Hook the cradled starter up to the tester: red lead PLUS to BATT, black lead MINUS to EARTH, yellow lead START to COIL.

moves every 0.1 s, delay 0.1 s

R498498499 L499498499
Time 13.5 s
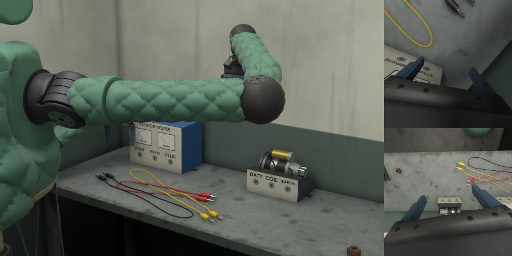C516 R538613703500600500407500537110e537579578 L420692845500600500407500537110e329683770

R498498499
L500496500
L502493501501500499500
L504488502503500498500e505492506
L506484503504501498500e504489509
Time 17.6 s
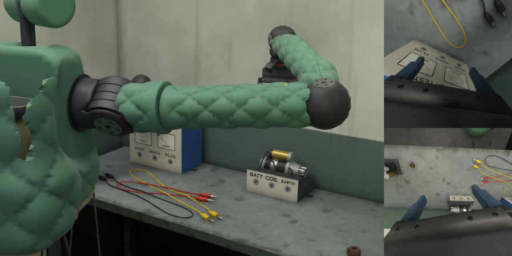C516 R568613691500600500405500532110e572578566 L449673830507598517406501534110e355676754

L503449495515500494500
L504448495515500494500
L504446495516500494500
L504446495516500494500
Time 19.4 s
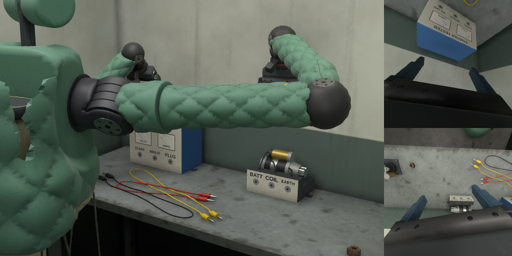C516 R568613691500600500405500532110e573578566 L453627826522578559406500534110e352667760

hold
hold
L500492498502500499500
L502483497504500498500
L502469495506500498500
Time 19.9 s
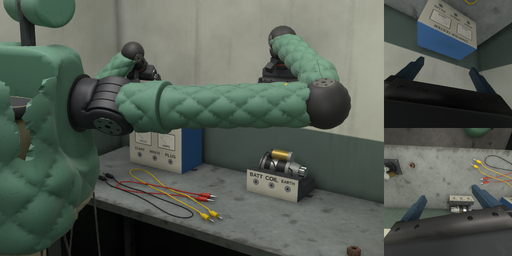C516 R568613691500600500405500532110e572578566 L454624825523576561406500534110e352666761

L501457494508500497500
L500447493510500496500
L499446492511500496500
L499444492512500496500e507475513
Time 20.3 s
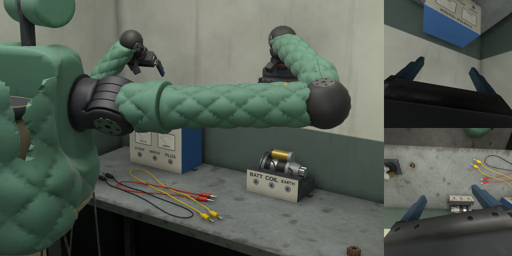C516 R568613691500600500405500532110e572578566 L455604822526566571406500534110e355659765

L500444492511500496500e507474513
L500444492511500496500e509474511
L500444492511500495500e510475510
L500444491511500495500e510474510
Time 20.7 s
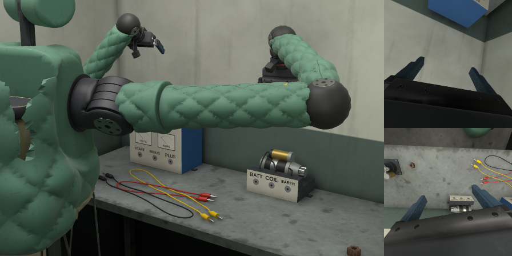C516 R568613691500600500405500532110e572579566 L455580819530551581406500534110e357647771

L500445491511500496500
L500445491511500496500
L499451492510500496500
L499464494507500497500
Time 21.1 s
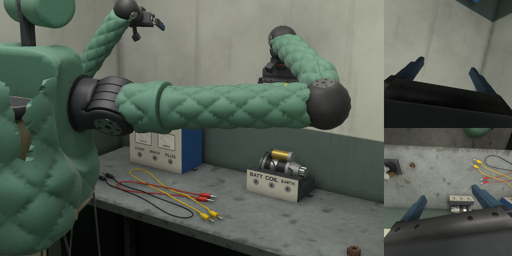C516 R568613691500600500405500532110e573579566 L456558816532536588406500534110e360636774

L498476496505500498500
L498488498
L498496499501500500500
hold
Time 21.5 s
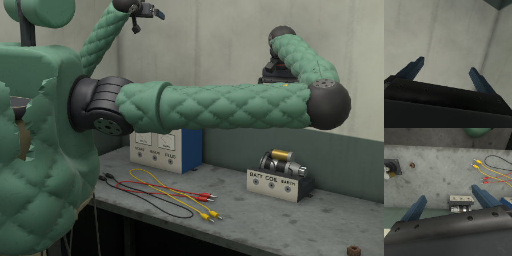C516 R568613691500600500405500532110e573579566 L456552815532532589406500534110e361633775

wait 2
R498500500500501500500
R498504502500503500500
R498508504499504501500
R498512505499505501500
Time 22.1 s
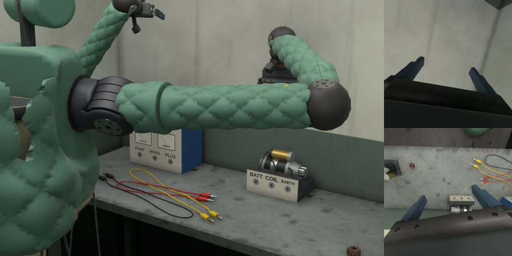C516 R568615692499600500406500535110e573581567 L456552815532532589406500534110e361633775

R497517508499507501500
R496520510499509501500
R494522512498511501500
R493525514497512501500
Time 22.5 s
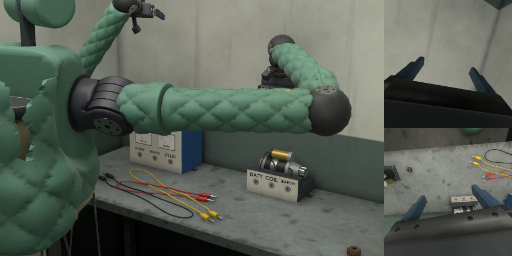C516 R567623696497600498411499546110e575587573 L456552815532532589406500534110e361633775

R492528517497512501500e508531529 Le503500499
R489531519497513501500
R485536523496516500500
R482537525496516500500e506531539
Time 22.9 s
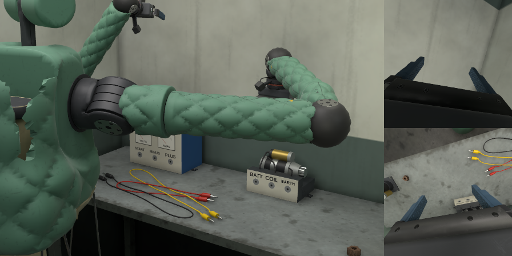C516 R563637704494600493422500562110e578599584 L456552815532532589406500534110e361633775

R480536526496516499500e504529542
R478534527495515498500e503528544
R474536528495516497500e502526545
R473535529495516495500e500526548
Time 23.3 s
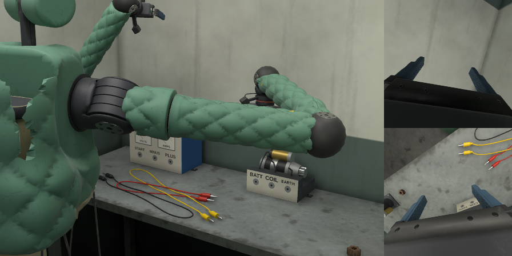C516 R555653716494599487439507579110e579609600 L456552815532532589406500534110e361633775

R471534529495516494500e498524551
R468533530496516494500e496521552
R467530529496515492500e494518554
R465529529496515491500e492516556
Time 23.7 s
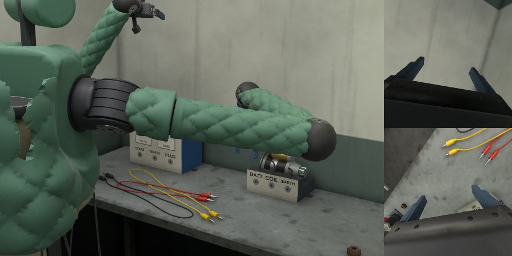C516 R543669729499598481461517590110e578617621 L456552815532532589406500534110e361633775

R464527529497515490500e491512555
R465525527499514489500e489508554
R467522525500513487500e487506553
R467520524500513487500e486503552
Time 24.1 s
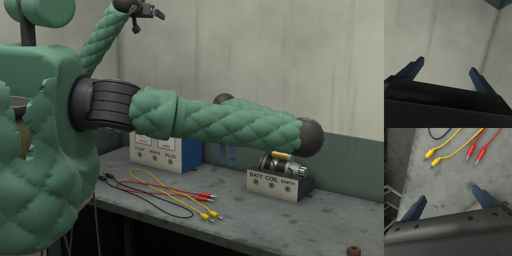C516 R528681742510596475485526596110e574620643 L456552815532532589406500534110e361633775

R469517522501512487500e484502551
R472515520502511487500e484500547
R473513519503510487500e483498545
R476511517504509487500e482497543
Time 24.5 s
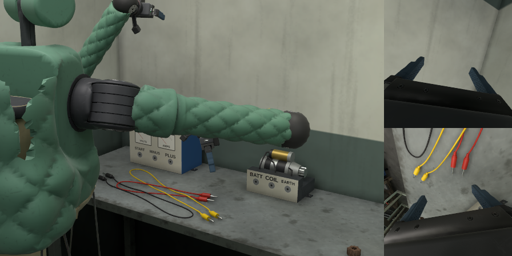C516 R515690751524593474508525596110e568619662 L456552815532532589406500534110e362633775

R478510516505509487500e482497540
R481507514505508488500e483495536
R483505513505507489500e483494534
R485504511505506490500e484494530
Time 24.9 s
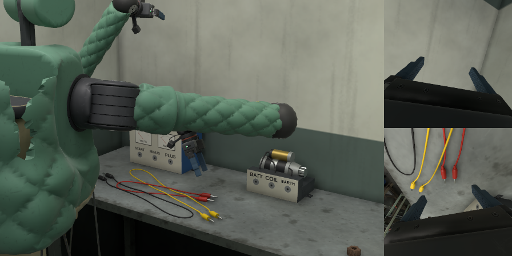C516 R506694759538589476524515596110e561616677 L456552815532532589406500534110e362633775

R488503510505505491500e485496526
R490502508505504492500e487496522
R492501507504503494500e488495520
R493500505503502495500e490497516
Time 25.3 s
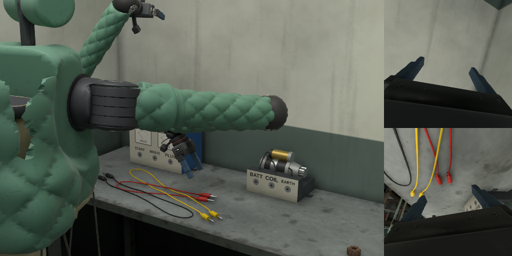C516 R502696763548585479533505594110e557613685 L456552815532532589406500534110e362633775

R495500503503502496500e491500513
R496499502e494502508
Re495503506
hold
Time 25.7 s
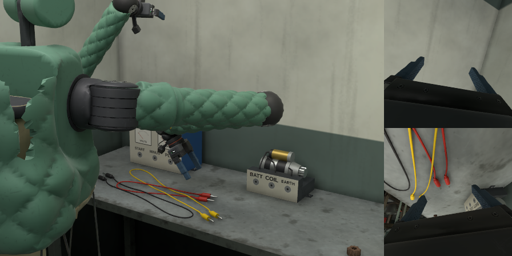C516 R500697765551584481535500594110e555612688 L456552815533532589406500534110e362632775

hold
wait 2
R498498498
R498497498
hold
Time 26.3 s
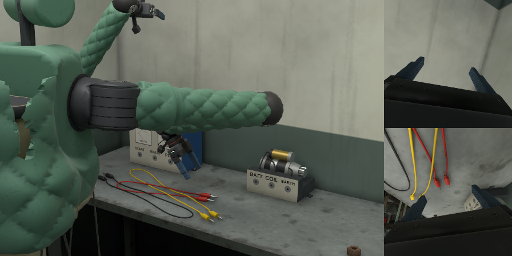C516 R500697764551584481535500594110e555612687 L456552815532532589406500534110e362633775

hold
R498499499500500499460
R500501499500500500460
R502503498500500501460
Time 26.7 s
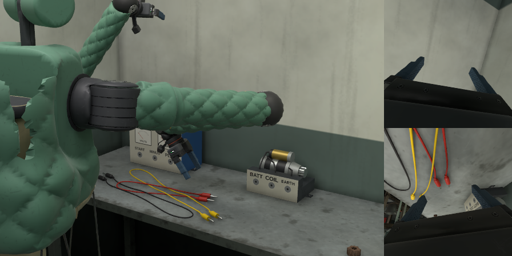C516 R500697764552583481535500594093e555612687 L456552815532532589406500534110e362633775

R505507496501500501460
R507512495501500501466
R509514495
R509515495500499501500
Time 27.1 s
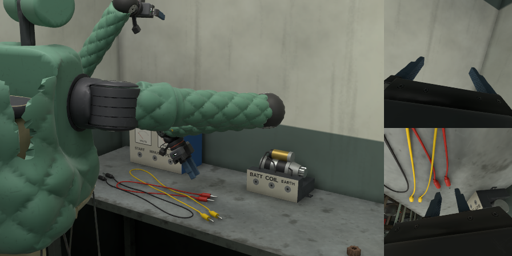C516 R503701763550585481535500594030e557614684 L456552815533532589406500534110e362633775

R509515495501499502500
R509515495
R509515495501500501500
R509516495
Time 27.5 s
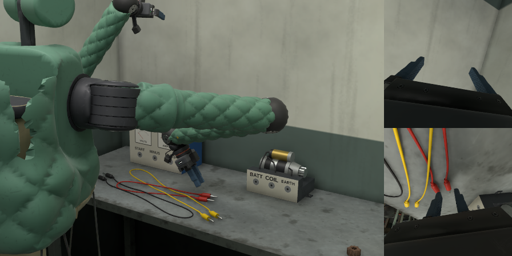C516 R508708761548586482534500594030e559617681 L456552815532532589406500534110e362633775

R510517495500500501500
R509516495
R506512497
R503507498
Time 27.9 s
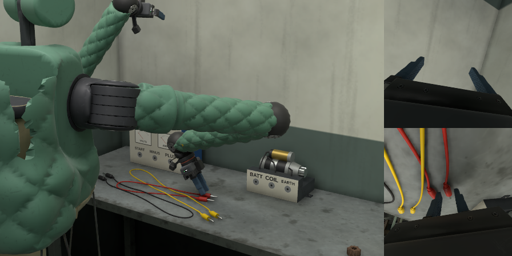C516 R512716759547586482534500594030e560619678 L456552815532532589406500534110e362633775

hold
R499499499
R498498499500500500470
hold
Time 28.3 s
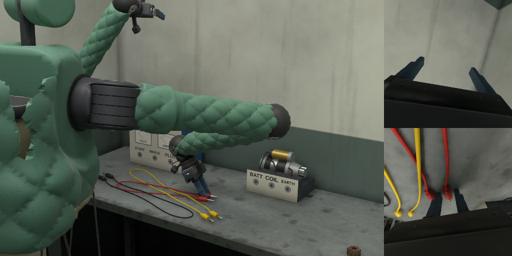C516 R513718759547586483534500594030e560620678 L456552815532532589406500534110e362633775

hold
hold
hold
hold
